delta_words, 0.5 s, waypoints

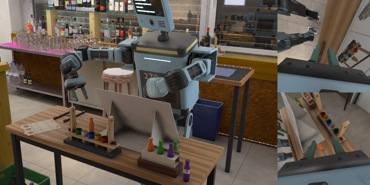R -315 569 1653, 44 71 -55, -78 0 -62, 50. L 78 740 1719, 0 100 0, -48 -1 -88, 27. Base. Camera 791, 0 31 95, 100 -1 0

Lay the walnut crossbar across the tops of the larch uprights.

R right 0 L left 1 down 40 cw 2 B500500500
